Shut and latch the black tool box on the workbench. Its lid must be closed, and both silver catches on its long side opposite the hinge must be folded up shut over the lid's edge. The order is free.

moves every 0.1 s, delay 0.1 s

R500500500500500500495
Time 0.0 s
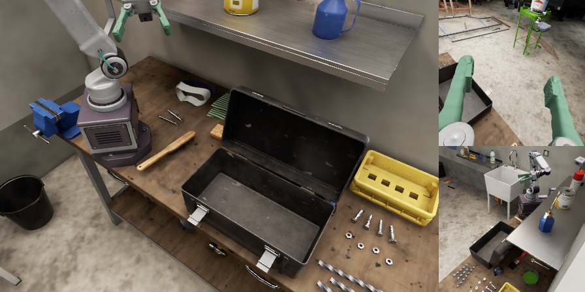C547 R456582415512528405401509490100

R504501499504503496500
R509504497510507491500
R515506495514511486500
R521508494517512484500
R527510493518513483500
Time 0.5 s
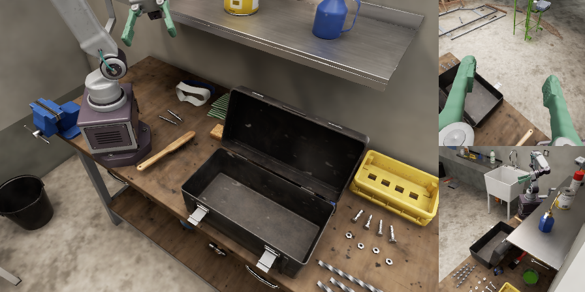C547 R463585413505545411404527509095

R531511492517513483500
R535512492517513483500
R539513492517513483500
R542514491517514483500
R545515491517514482500
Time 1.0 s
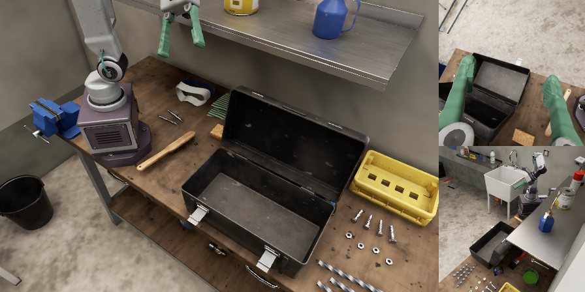C547 R483592409501572430423545546095

R548516492516514482500
R549516492516514483500
R550517492516514483500
R550518492516514482500
R551519492516514482500
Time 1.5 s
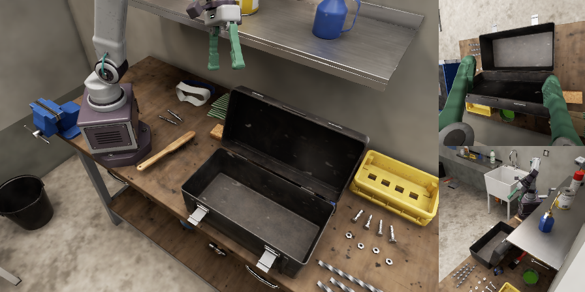C547 R510601405510589455456545578095

R551519492517514482500
R549519493517515482500
R547519493516515482500
R546519493516515482500
R543519494517515483500
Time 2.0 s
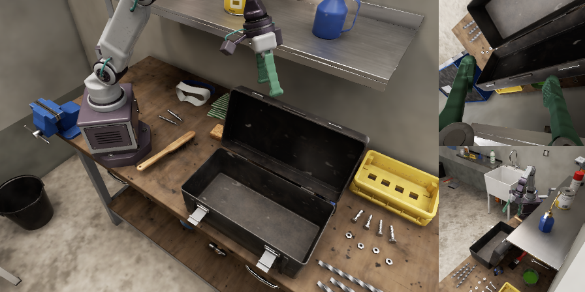C547 R536612401530593479494524597095

R539520494517515483500
R536521495517515483500
R530521495515514485500
R524521495512513488500
R515516497508509492500
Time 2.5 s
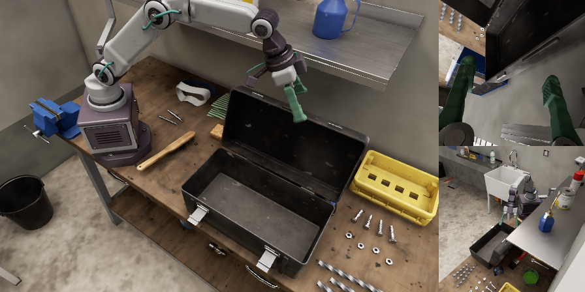C547 R554623398550586494525492596095

R506507500
R501502501
R500501501500500500500
R500500501
hold
R504511508
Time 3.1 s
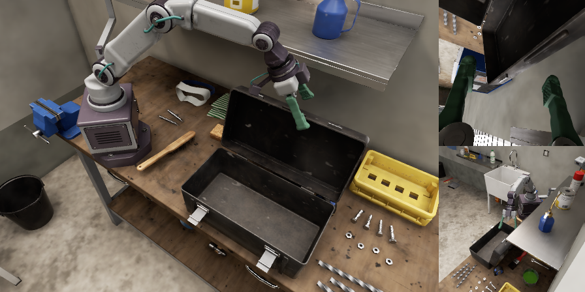C547 R556625398553585495528488595095

R511529518
R515538522
R514536519
R509527513501499500500
R504516505
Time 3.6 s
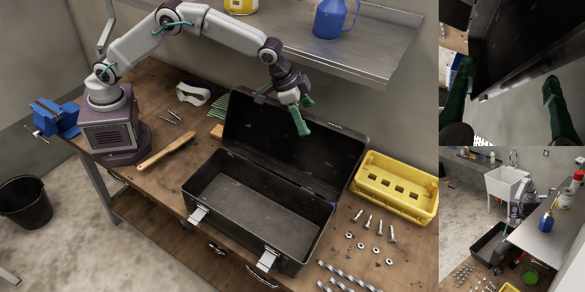C547 R561641407552585495528488595095

R497503495
R490492487
R485487482500502500500
R483488480502504500500
R480491477505505499500
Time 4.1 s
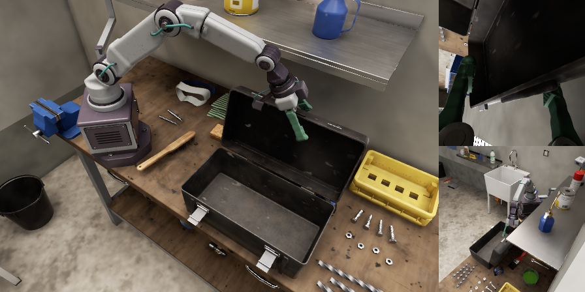C547 R557639402552585495530487595096

R476492473508506498500
R472496469510507497500
R470500466512508497500
R468506465514508497500
R467511464515509497500
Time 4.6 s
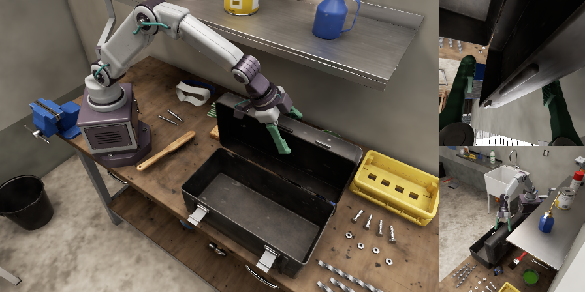C547 R544636385557582504541468586095

R469517465515509497500
R471524468515507497500
R475528472513504497500
R479530474510501498500
R484530478507500498500
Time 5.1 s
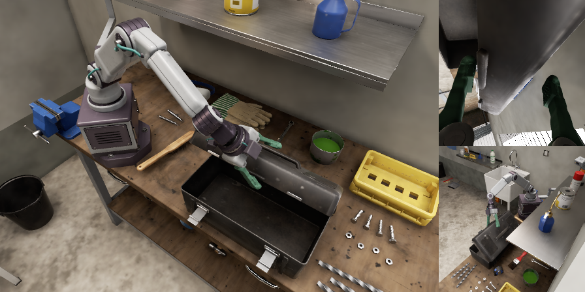C547 R528648368563576519547444568095

R486531481505500498500
R489532485
R491533488501499500500
R494531491499500500500
R496527494
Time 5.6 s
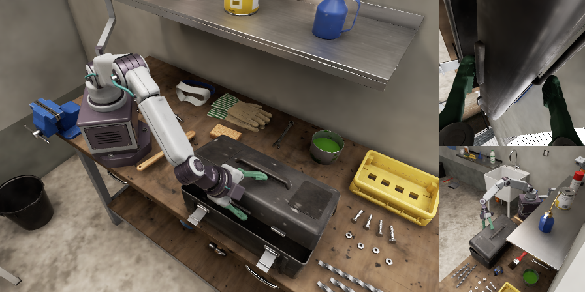C547 R522666358564573524545438564096

R497521496498501501500
R497515496497500502500
R496508495496500503500
R494500491494501503500
R493493490493502503500
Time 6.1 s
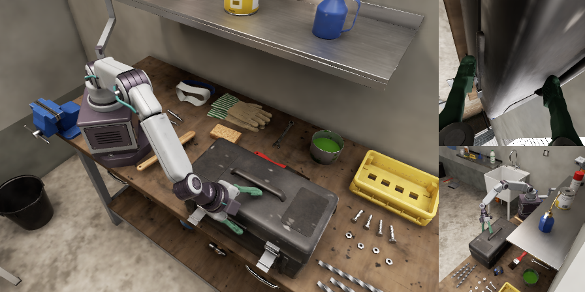C547 R520674356563575520547443568095

R492487489492502504500
R494487492494501503500
R497494497
hold
hold
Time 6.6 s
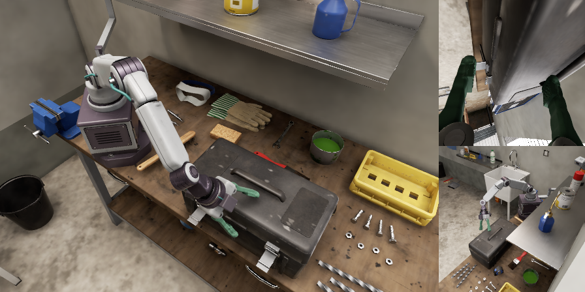C547 R517670352560579511550452572095

R493492496493497503461
R486484493486495506500
R482483494484493507500
R480487495484493508500
R477492496485493509500
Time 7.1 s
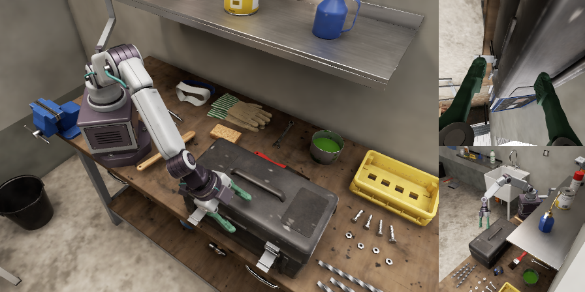C547 R511664349553585500547471583056

R475496498485492509500
R475500500486492509500
R474503501486492510500
R473506503487492510500
R473508505488491510500
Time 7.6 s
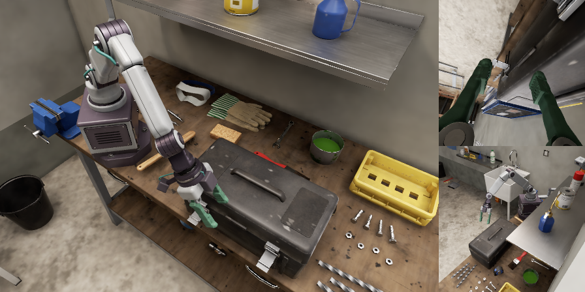C547 R497663348540590482536503593056

R474510507488490511500
R474512508489489511500
R476514509490488510500
R477517509491487510500
R480519509492486510500
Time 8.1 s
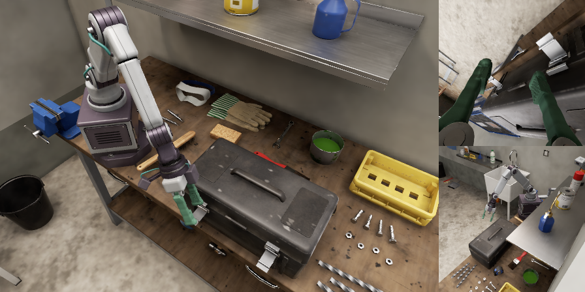C547 R483670352528591469513529595056

R482522509493486509500
R486525507494485507500
R490528505495485506500
R496532502496491503500
R502535498498497500500
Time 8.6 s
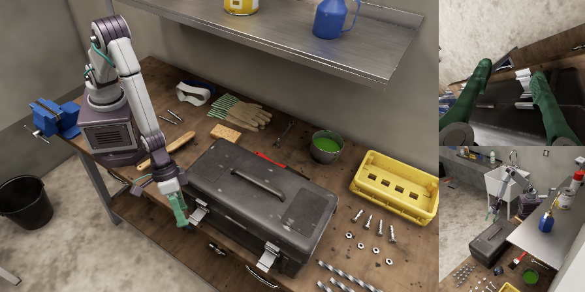C547 R475683356525590465483540590056

R506529496498499498500
R508519494497500496500
R508508495497500496500
R506500495498500497500
R503490497
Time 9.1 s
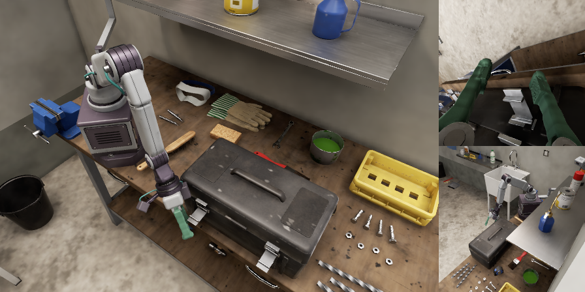C547 R479694353530587461484545588056

R500482499
R499478501
R500476501
R502478502
R504481503
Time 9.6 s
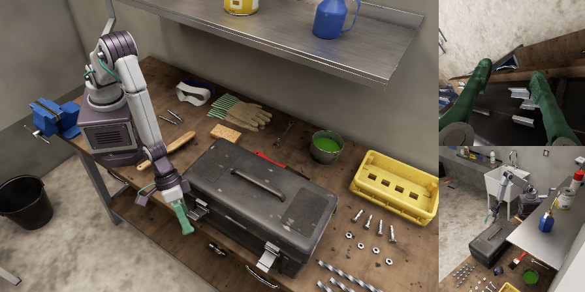C547 R479684353531587461484546588056

R506485505
R508489506
R510493507
R510496507
hold
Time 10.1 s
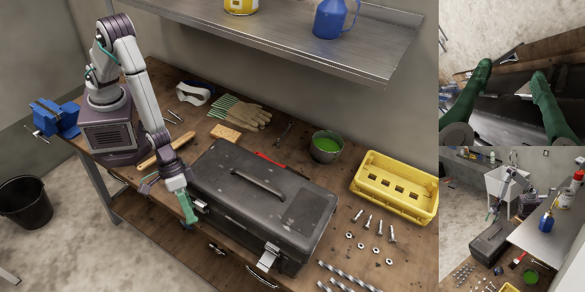C547 R483677356531587461484545588056

R502500501
hold
hold
R510498488499499499500
R520496475
R528496468499498500500
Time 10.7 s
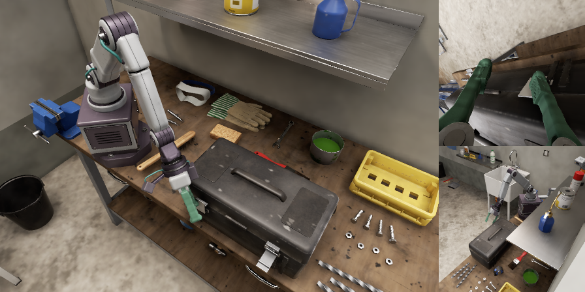C547 R487677353532586460483546587056

R533497465499497499500
R538498464499497498500
R541499465499497497500
R540502467498497496500
R538505469498496496500
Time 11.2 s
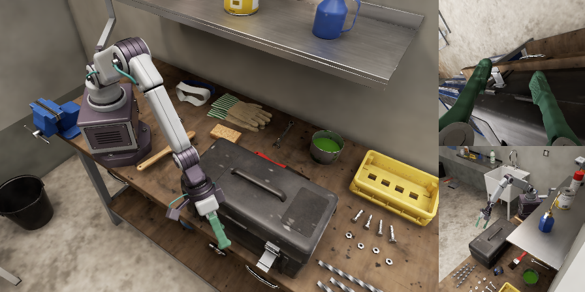C547 R507676335536585461480548586056

R534511474498497496500
R530517477498497495500
R521525485498498496500
R510531492498499497500
R507527495497500496500
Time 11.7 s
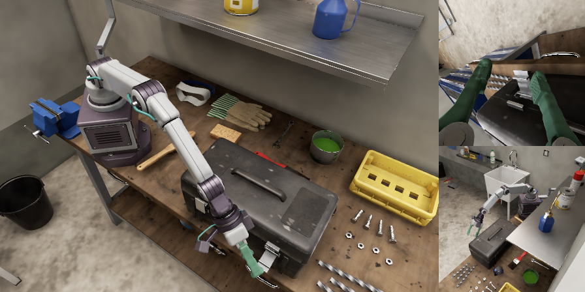C547 R522685324544581461479551583056

R508518494497500496500
R509508494497500496500
R507500495498500497500
R504492497498500498500
R501486499
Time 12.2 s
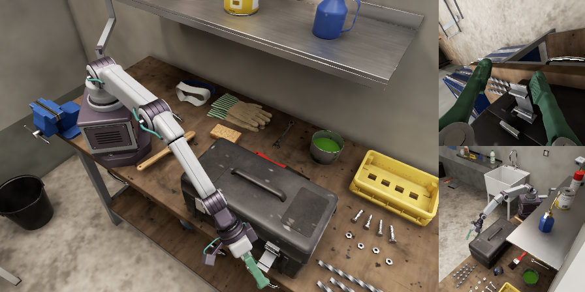C547 R526691321549577458482556581056

R500481500
R500479500
R501480502
R503481503
R505485505
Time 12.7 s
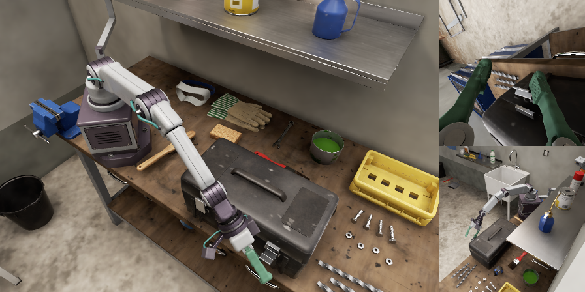C547 R526681322549576457483557581056

R508488506
R509493507
R509496507
R506499505
R502499501
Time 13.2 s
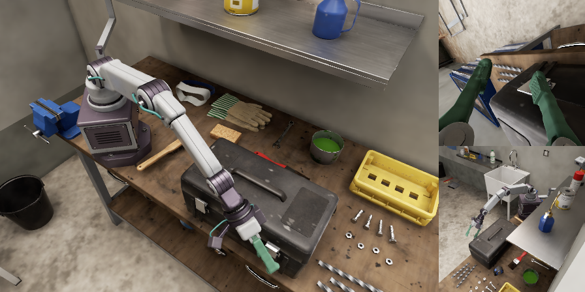C547 R531676325549576457483557581056

R498498497500501500500
R494494494
R492486494501501499500
R491477495501501499500
R491471498500501500500
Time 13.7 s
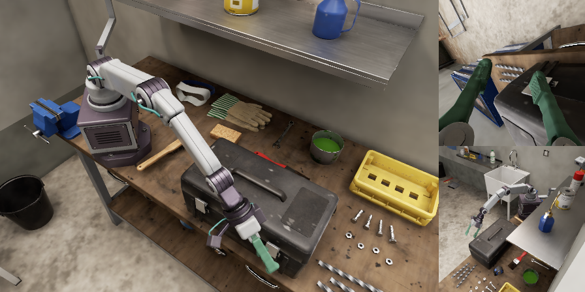C547 R528672323549576457484556581056

R492467501
R495476501
R498491501
R500499500
hold
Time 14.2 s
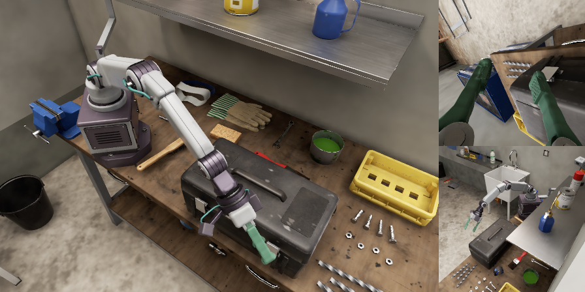C547 R526661323549576457485556581056

R500499500500500500540
R498485502500500499540
R496467505500499499540
R496456508500499499532
R496453509501499499500
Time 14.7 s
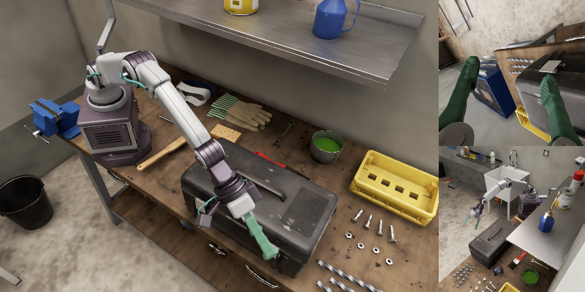C547 R524648325550575457485557581100

R497457509501498500500
R497461507500498500500
R498475505
R499490502
hold
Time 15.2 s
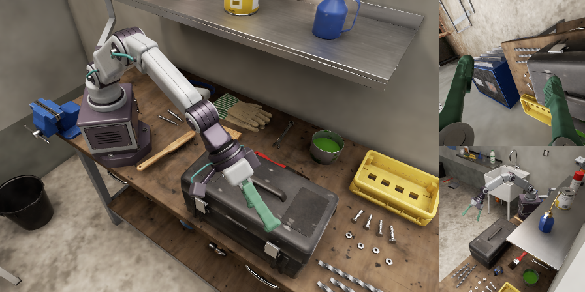C547 R523632328552575459483556581100

hold
hold
hold
hold
hold
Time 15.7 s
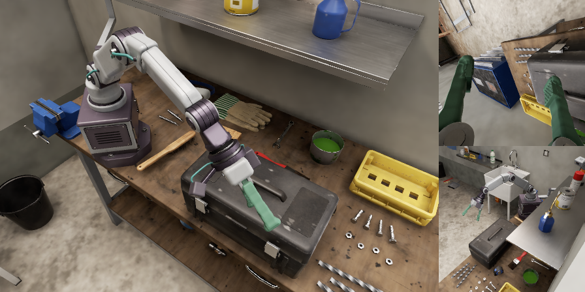C547 R523632328552575459483556581100

hold
hold
hold
hold
hold
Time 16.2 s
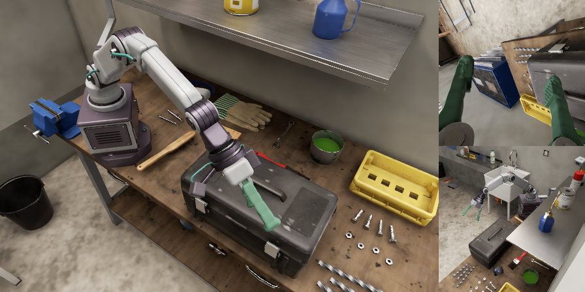C547 R523632328552575459483556581100

done
